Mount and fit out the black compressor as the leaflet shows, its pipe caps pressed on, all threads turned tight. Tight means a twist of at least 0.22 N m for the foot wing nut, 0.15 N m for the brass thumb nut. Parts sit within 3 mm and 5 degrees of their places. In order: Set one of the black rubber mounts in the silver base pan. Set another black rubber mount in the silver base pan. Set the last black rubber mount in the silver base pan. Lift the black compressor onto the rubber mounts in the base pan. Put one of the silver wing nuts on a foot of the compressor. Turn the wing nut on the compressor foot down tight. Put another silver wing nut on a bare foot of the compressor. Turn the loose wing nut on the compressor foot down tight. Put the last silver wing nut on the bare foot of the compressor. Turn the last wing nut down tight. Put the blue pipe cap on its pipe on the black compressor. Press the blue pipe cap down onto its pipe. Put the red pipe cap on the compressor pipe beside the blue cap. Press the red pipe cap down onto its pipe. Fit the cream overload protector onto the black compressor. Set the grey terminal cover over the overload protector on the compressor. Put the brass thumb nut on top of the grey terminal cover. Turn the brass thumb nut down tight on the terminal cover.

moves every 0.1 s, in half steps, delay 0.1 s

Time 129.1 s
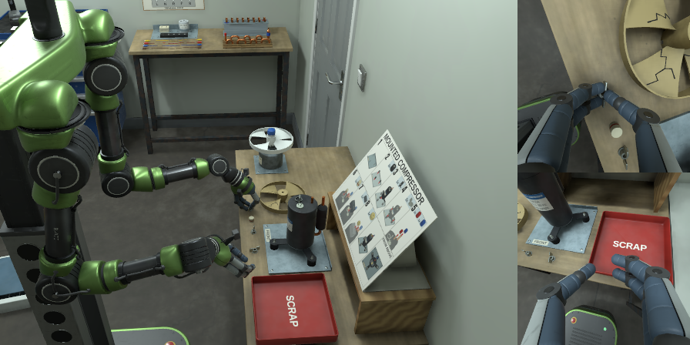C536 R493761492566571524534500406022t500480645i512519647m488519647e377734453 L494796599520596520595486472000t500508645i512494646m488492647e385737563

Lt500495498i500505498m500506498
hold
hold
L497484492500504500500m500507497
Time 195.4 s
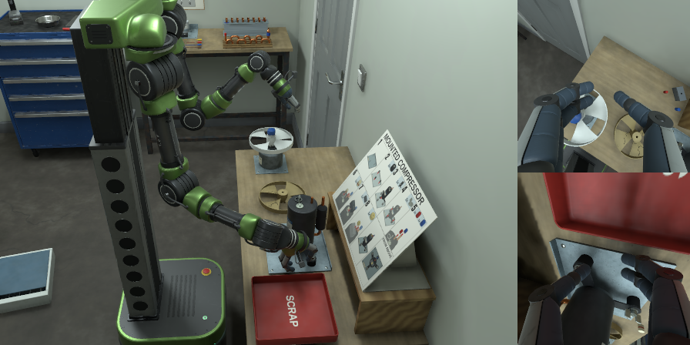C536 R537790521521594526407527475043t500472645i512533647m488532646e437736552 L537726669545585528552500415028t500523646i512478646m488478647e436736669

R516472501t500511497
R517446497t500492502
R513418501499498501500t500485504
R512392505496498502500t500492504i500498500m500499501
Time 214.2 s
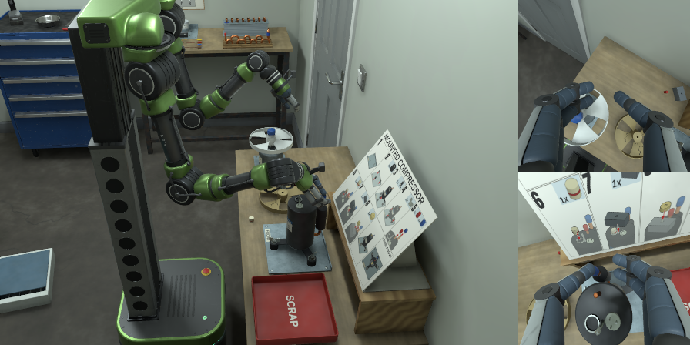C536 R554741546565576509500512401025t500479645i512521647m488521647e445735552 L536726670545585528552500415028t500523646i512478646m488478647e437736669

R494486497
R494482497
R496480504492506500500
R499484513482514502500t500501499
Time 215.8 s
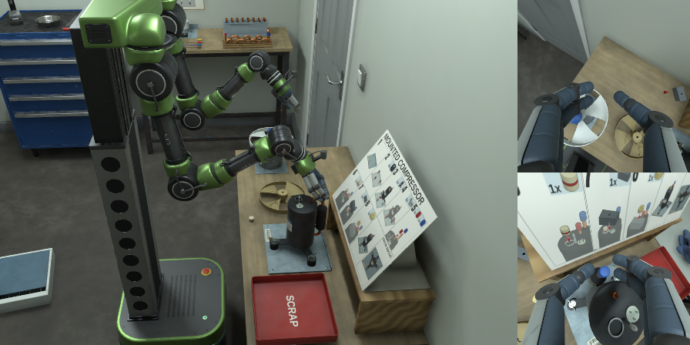C536 R555743552555572458468472410025t500478645i512521647m488521647e442736559 L536726669545585528552500415028t500523646i512478646m488478647e437736669

R499470504500498500500
R504462520501494501500
R510470542502486504500
R517496573502478507500
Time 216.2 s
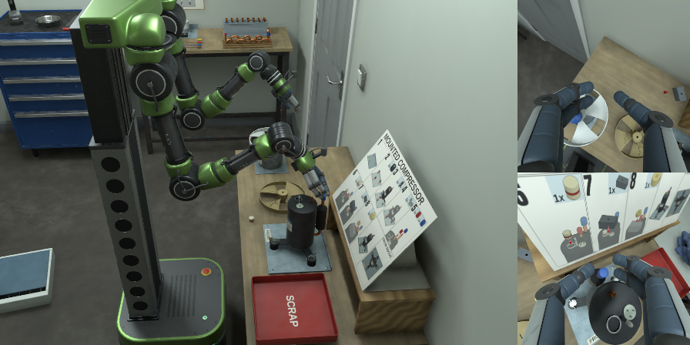C536 R556739553555573459469472409025t500478645i512521647m488521647e445736559 L536726669545585528552500415028t500523646i512478646m488478647e437736669

R522522597502472507500
R521544612503468508500
R523552617505466510500
R523558617503466511500
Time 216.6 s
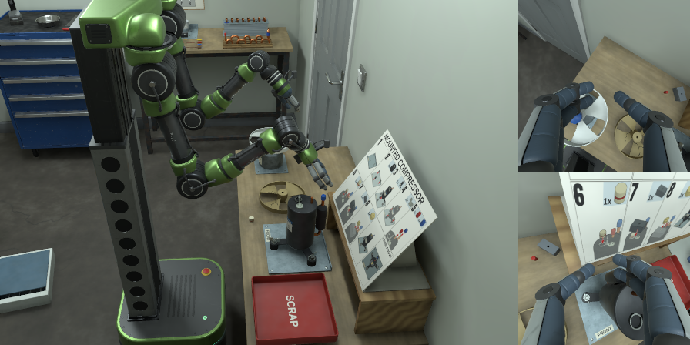C536 R560743569557576469486472405025t500478645i512521647m488521647e449735561 L537726669545585528552500415028t500523646i512478646m488478647e437736669

R523562614503466511500
R526566611502466510500
R528570605503468508500
R535576601503468508500
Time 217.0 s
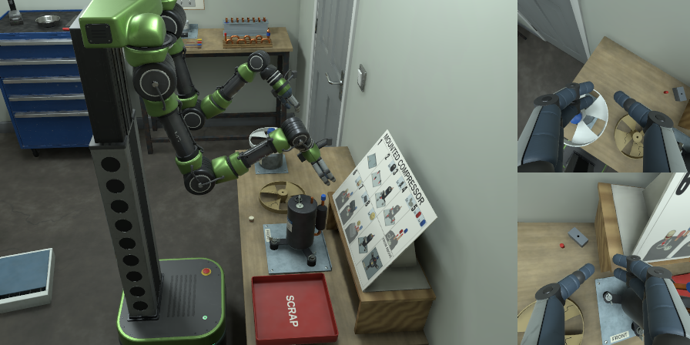C536 R565754589557580481506472404025t500478645i512521647m488521647e455733565 L536726669545585528552500415028t500523646i512478646m488478647e437736669

R539582590503470508500
R545590577502472510500
R553598560502474507500
R558600543502476507500
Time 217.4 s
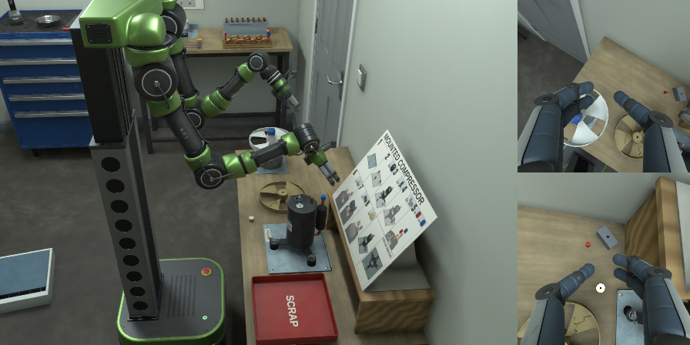C536 R572768604555583491524474406025t500478645i512521647m488521647e465729569 L536726669545585528552500415028t500523646i512478646m488478647e437736669

R556596528502480504500
R546578512502486504500
R533558503500490503500
R518530498
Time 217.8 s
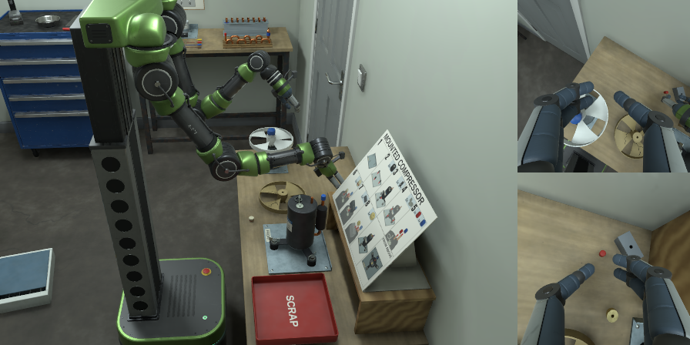C536 R581784609553585498535476409025t500478645i512521647m488521647e476723571 L537727669545585528552500415028t500523646i512478646m488478647e437736669

R507512498
hold
hold
hold
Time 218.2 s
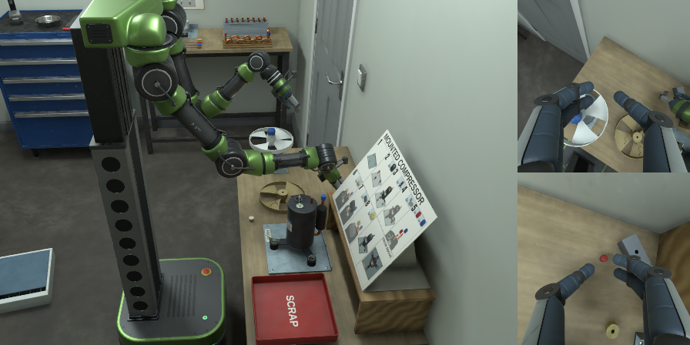C536 R583787609553585498536476410025t500478645i512521647m488521647e477722572 L536726669545585528552500415028t500523646i512478646m488478647e436736669

R507512498
R515524498
R523536499
R527538500503502500500
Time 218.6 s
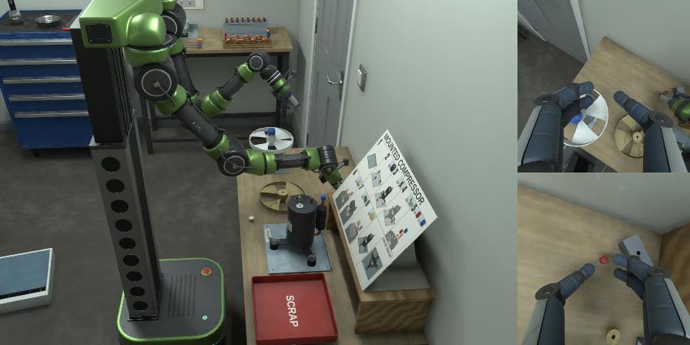C536 R585790609553585498536476410025t500478645i512521647m488521647e481720572 L536726669545585528552500415028t500523646i512478646m488478647e437736669

R523538499
R520532499
R510520498
R504508498
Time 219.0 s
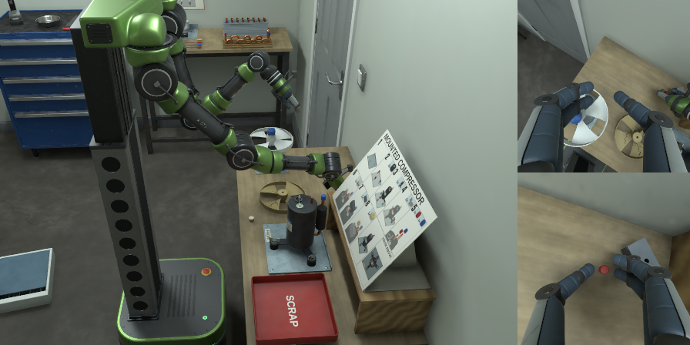C536 R590796609553585499536477409025t500479645i512521647m488521647e487715573 L536726669545585528552500415028t500523646i512478646m488478647e436736669

hold
Rt500503501i500495500m500495500
Rm500494500
Rt500504501i500494500m500494500
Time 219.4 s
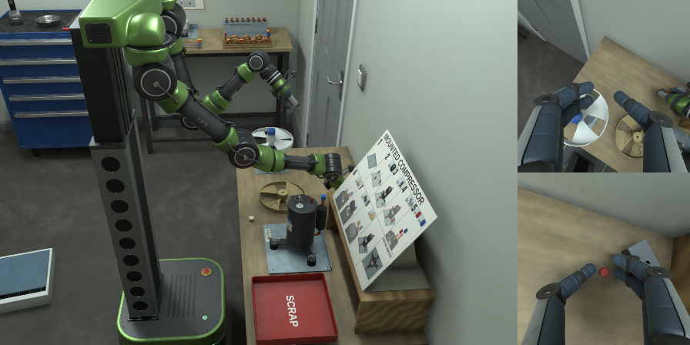C536 R590796609553585499536477409019t500481645i512518647m488518647e488714574 L536726670545585528552500415028t500523646i512478646m488478647e436736669

Rt500505500i500494499m500494499
Rt500505500i500495500m500495499
Rt500503499i500497499
Rt500506497i500494498m500493498
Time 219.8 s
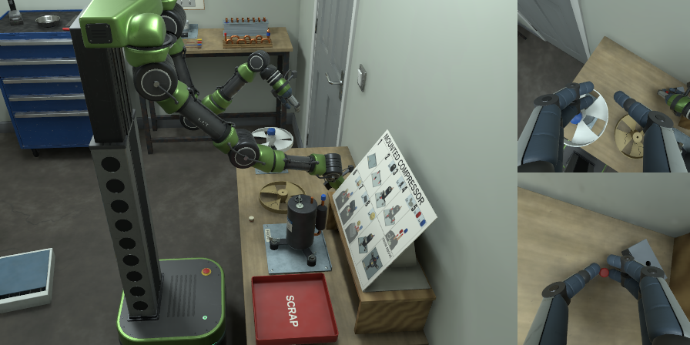C536 R590796609553585499536477409008t500487645i512512646m488513647e488714574 L536727670545585528552500415028t500523646i512478646m488478647e437736669

Rt500510495i500492496m500490496
Rt500510496i500492497m500490496
Rm500490496
Rm500489496
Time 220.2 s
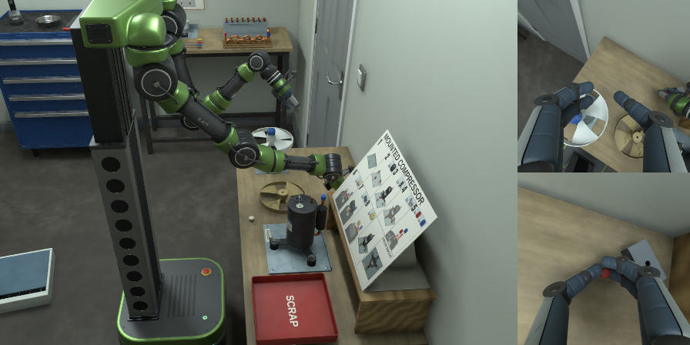C536 R590796609553585499536477409001t500490643i512504643m488513646e488714574 L536726669545585528552500415028t500523646i512478646m488478647e437736669

Rm500488496
hold
hold
R487482496
R474464495500504500500
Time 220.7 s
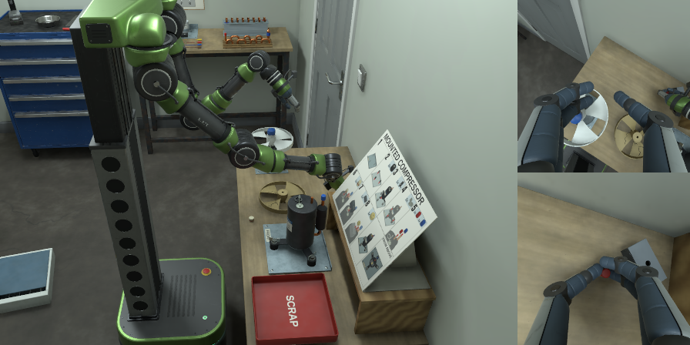C536 R590796609553585499536477410001t500490643i512503643m488513647e487715573 L536726669545585528552500415028t500523646i512478646m488478647e436736669

R454434488500510500500t500505499i500501501
R437412480500516500500t500503500i500502502m500489496
R425398466500522500500t500504499i500502501
R422394458500528500500t500506498i500500501
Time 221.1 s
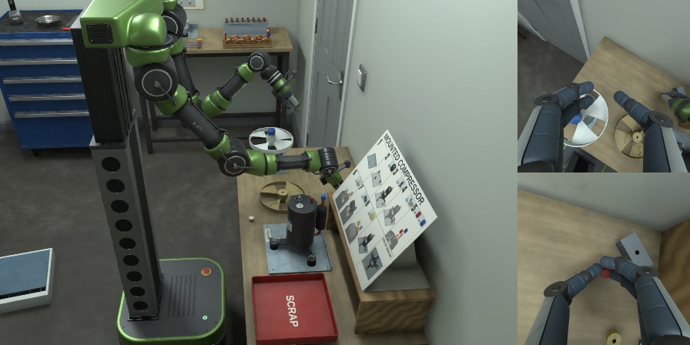C536 R582786607552585496530477408002t500489645i512505644m488512647e473725570 L537726669545585528552500415028t500523646i512478646m488478647e436736669

R424394446500532500500t500505498i500501500m500492497
R427398441500536500500t500503500i500502501m500493498
R432400432500538500500t500501500i500503501m500494498
R435404426500540500500i500503501
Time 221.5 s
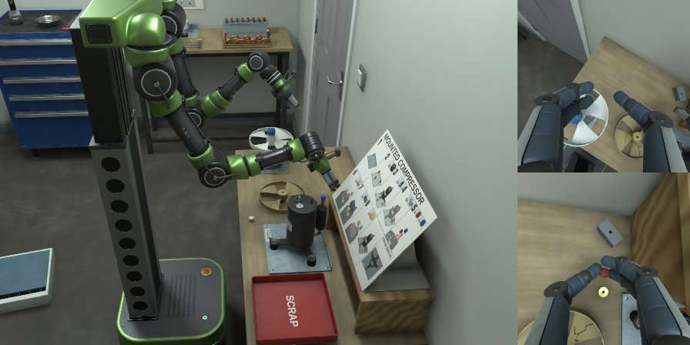C536 R569768598551585487513477403003t500488645i512506645m488512647e459731566 L536726669545585528552500415028t500523646i512478646m488478647e437736669

R440406417500542500500t500501499i500503501m500495498
R446410409500544500500m500496499
R452414401499546501500t500501500i500502501m500497499
R458420395499546501500
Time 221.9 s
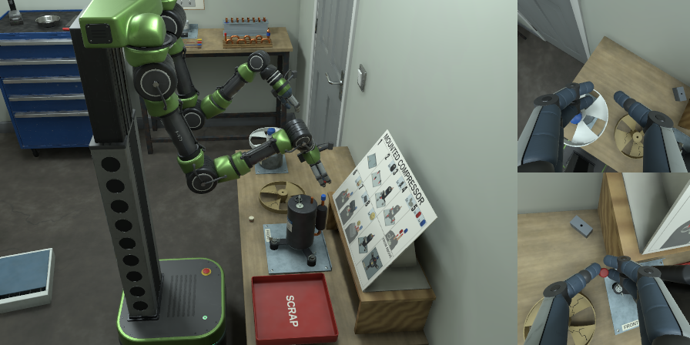C536 R559753584546585476490478403006t500487645i512509646m488512647e453734563 L536726669545585528552500415028t500523646i512478646m488478647e437736669

R466428387499546501500
R473436382499546499500
R480446380499546499500
R487456384499542499500i500501500
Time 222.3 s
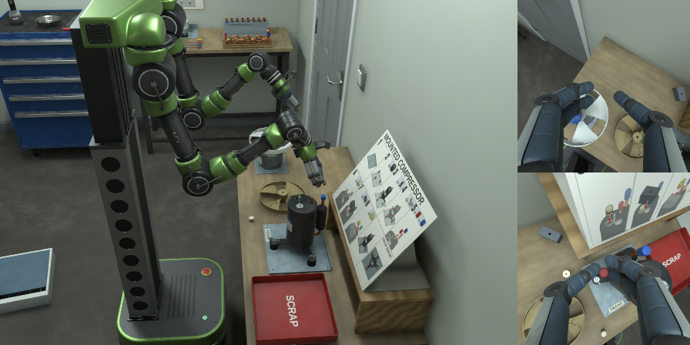C536 R553741565538585464465478409006t500487646i512510646m488512647e452734561 L536726669545585528552500415028t500523646i512478646m488478647e437736669

R493474404499534501500t500501499
R499488428499524501500m500498499
R501496460500514500500
hold
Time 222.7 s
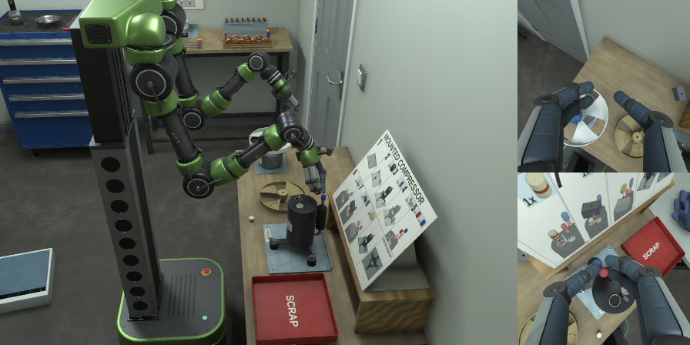C536 R552737549530585458448477417007t500487645i512510646m488512647e454733558 L536726669545585528552500415028t500523646i512478646m488478647e437736669

Rt500504499i500498500m500496499
hold
hold
Ri500499499m500495498
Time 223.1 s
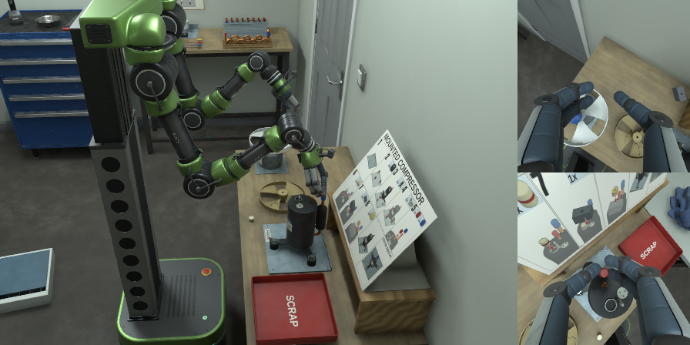C536 R552737548530585457447478418005t500488645i512509646m488512647e454733558 L536726669545585528552500415028t500523646i512478646m488478647e437736669

R489500503t500502499
R473500508497500500500t500501500i500501500m500496499
R464506513
R467514513
